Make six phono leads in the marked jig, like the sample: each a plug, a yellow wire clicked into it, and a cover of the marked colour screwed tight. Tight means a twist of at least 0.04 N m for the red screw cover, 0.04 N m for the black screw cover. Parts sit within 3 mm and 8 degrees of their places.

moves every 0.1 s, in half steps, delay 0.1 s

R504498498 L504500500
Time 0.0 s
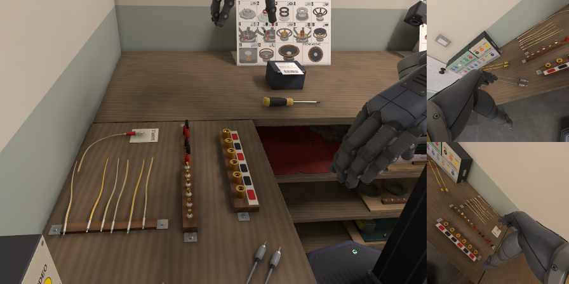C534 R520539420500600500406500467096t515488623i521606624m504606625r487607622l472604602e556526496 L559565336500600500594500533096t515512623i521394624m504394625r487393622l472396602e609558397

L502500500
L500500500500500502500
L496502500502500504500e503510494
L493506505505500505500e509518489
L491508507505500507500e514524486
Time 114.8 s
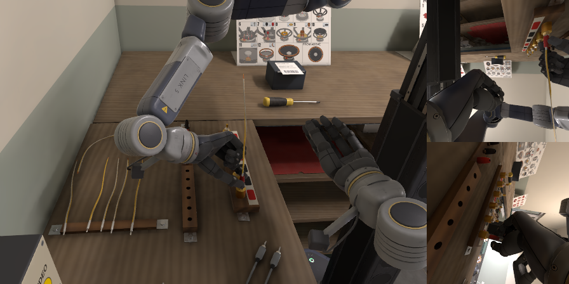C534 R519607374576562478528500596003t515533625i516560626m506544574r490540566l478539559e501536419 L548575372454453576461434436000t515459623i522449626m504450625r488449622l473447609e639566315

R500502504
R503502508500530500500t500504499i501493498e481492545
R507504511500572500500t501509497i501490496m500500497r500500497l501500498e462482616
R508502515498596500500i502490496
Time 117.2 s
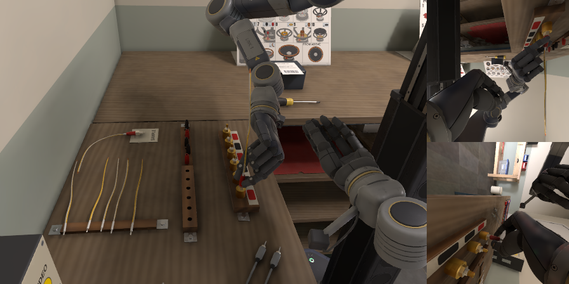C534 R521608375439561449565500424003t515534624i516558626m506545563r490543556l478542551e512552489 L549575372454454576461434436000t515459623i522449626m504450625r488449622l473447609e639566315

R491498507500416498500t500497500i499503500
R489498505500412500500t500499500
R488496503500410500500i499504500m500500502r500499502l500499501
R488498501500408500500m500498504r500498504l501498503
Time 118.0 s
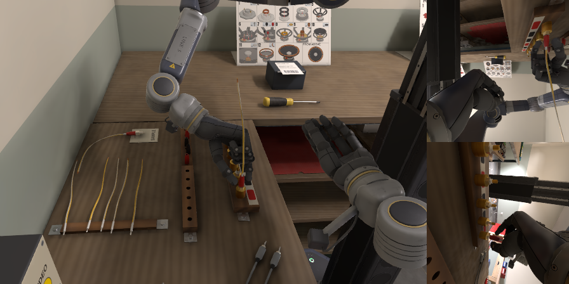C534 R519607376539561431587500550008t515531625i515564626m507544569r490540562l479539556e495530459 L548575372454454576461434436000t515459623i522449626m504450625r488449622l473447609e639566315

R497500488500396500500r500500502l500500502e524516320
R498500486500402500500e545512327
R501500490502436502500m500501502r500500502l500500502e539514392
R504500498502476502500r500500502e519506459
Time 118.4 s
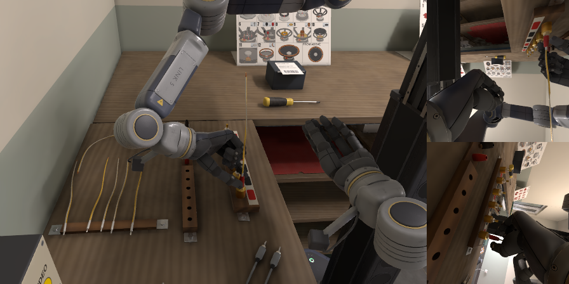C534 R519607374575561474532500595008t515530625i515564626m507543573r490541564l479539559e499533423 L548575372454453576461434436000t515459623i522449626m504450625r488449622l473447609e639566315

hold
hold
hold
hold
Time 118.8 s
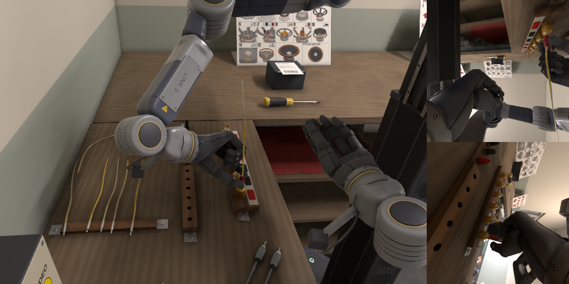C534 R519607375576562478528500596008t515530625i515564626m507544574r490541566l478539560e501534418 L548575372454454576461434436000t515459623i522449626m504450625r488449622l473447609e639566315

hold
R502502502
hold
hold
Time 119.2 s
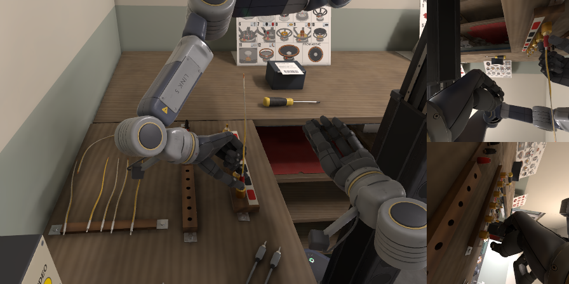C534 R519607375576562478528500596008t515530625i515564626m507544574r490541566l478539560e501534417 L548575372454453576461434436000t515459623i522449626m504450625r488449622l473447609e639566315

hold
hold
R502498502t500506500i501493500
R502498502498500500500
Rt500506499i501493499
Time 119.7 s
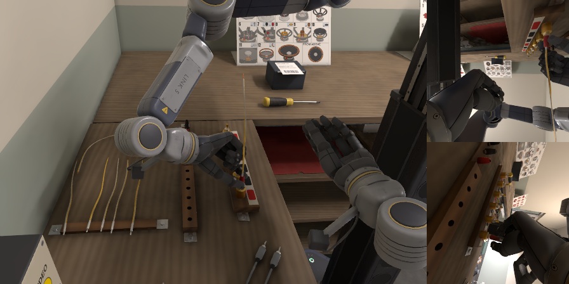C534 R519607375576562478528500596004t515533625i516561626m507544574r490541566l478539560e501534417 L548575372454454576461434436000t515459623i522449626m504450625r488449622l473447609e639566315

R502500504500506500500t500504499i500496499
R503502510500542500500t500505498i500494498r500500499l501500499
R506502513498582500500t501509497i501490497m500500497r500500497l501500497
R508500517498600500500t502509497e465482672
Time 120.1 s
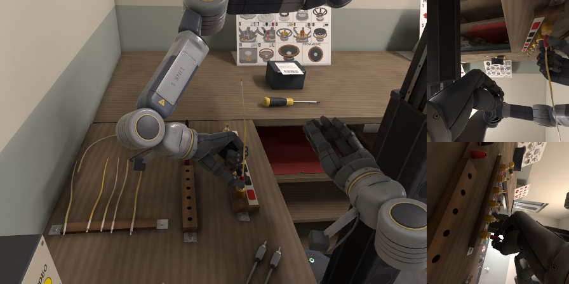C534 R519608375569562462548500588000t514536624i516558626m507544574r490541565l479539559e499534424 L549575372454453576461434436000t515459623i522449626m504450625r488449622l473447609e639566315

R512498515500604500500i502490497m500500497r500500497l501500497e488484675
R513500510500604498500m500500497r500500497e509490666
R515500506500604498500m500500497r500500497l500500498
R515500504500600500500m500500497r500500497l500500498
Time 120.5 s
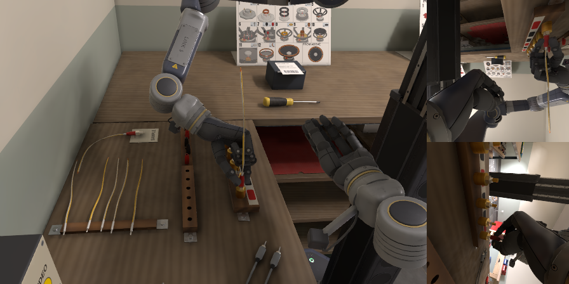C534 R520608375523561424596500529000t514536624i516557626m507544570r490540561l479539556e495531460 L548575372454454576461434436000t515459623i522449626m504450625r488449622l473447609e639566315

R515500504500596500500
R514500500500590500500m500500497r500501497l500501498
R512500497500586498500
R512500497498582500500m500500497l500501498
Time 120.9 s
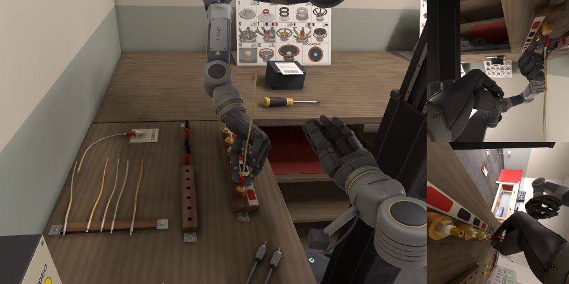C534 R521608375468561428592500460000t514536624i516557626m507544566r490541558l479540553e503533484 L549575372454454576461434436000t515459623i522449626m504450625r488449622l473447609e639566315

R509500495498580500500m500500497r499501498
R509500495500578500500e559628507
R508500497502556500500e556610499
R506500501502524500500m500501499r500502499l500501499e530552496
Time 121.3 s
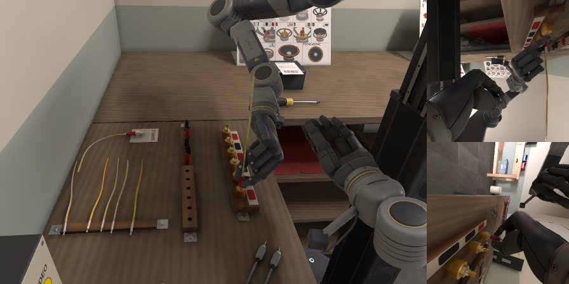C534 R521608375434561456555499416000t515536624i516557626m507544563r490542556l478541552e513553490 L548575372454454576461434436000t515459623i522449626m504450625r488449622l473447609e639566315

hold
hold
R502500504500500500500
Rt502508498i501492497
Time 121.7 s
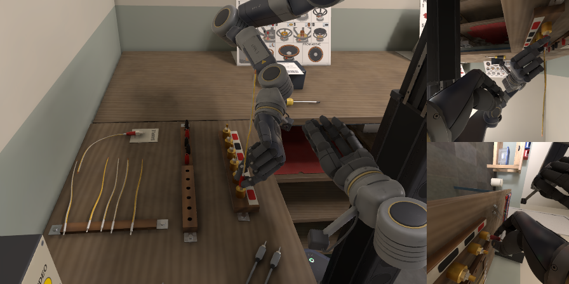C534 R521608375432561460550500413000t515536624i516557626m507545562r490543555l478542551e517560489 L548575372454454576461434436000t515459623i522449626m504450625r488449622l473447609e639566315

Rt501503499i500496499
R502498502500498500500t500499500i501500500
R500498504500472500500t500498500i500501500
R497498506500438502500t500497500i500503500
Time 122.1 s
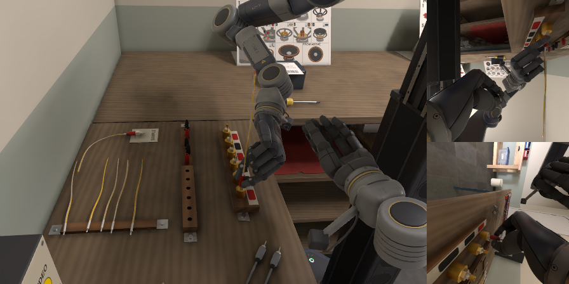C534 R521608375433562458553499415002t514534624i516558626m507545562r490543555l478542551e517559489 L548575372454454576461434436000t515459623i522449626m504450625r488449622l473447609e639566315

R493498509500420502500t500496500i499504500
R491498507500416500500i499505500m500499504r500498504l500499503
R491498507500414498500i499503499
R489498505500412500500m500499507r500498507l501498506
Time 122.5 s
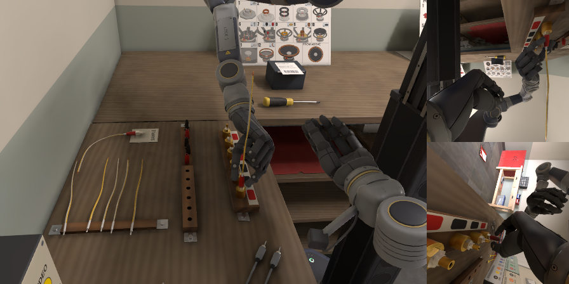C534 R521608376467561428591500459008t514531624i516563626m507544565r490542558l478541552e505535487 L548575372454454576461434436000t515459623i522449626m504450625r488449622l473447609e639566315

R488498501500408500500r500500504l501499504
R488498498500404500500r500500504l500500503
R487500496502400500500i500499500m499500502l500500502
R489502493502398502500m499500502r500500502
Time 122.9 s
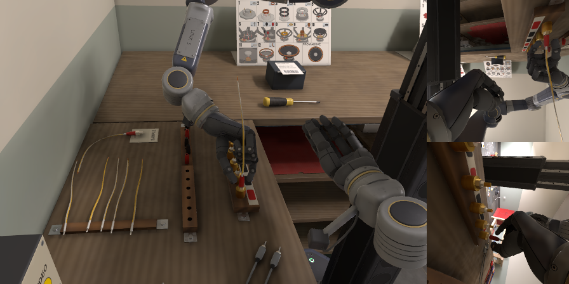C534 R519607376522561424596500528009t514530624i515564625m507543570r490541563l478540557e496527468 L548575372454454576461434436000t515459623i522449626m504450625r488449622l473447609e639566315

R493502489500398502500m500500502
R495500489500396500500m500500502r500499501l501500501
R499500488500398500500m500500502r500499501
R501500490500428500500m500500502r500499501
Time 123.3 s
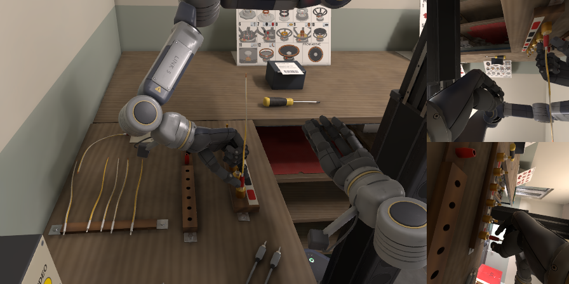C534 R519607375569561461548501587008t514530624i515563625m506543572r490541565l479539559e496532433 L548575372454454576461434436000t515459623i522449626m504450625r488449622l473447609e639566315

R503502496502470502500l500500501
hold
hold
hold
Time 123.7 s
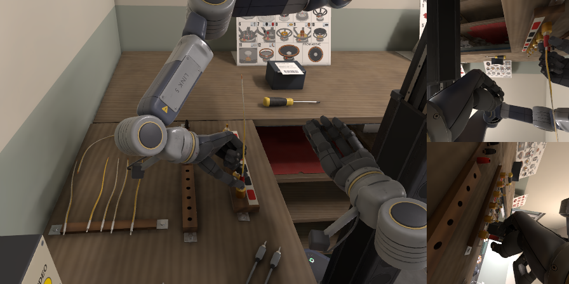C534 R519607375576562478528500596008t514530624i515563625m507543574r490540566l479539560e501534418 L548575372454454576461434436000t515459623i522449626m504450625r488449622l473447609e639566315

hold
hold
Rt500505500i500496500
R502500504
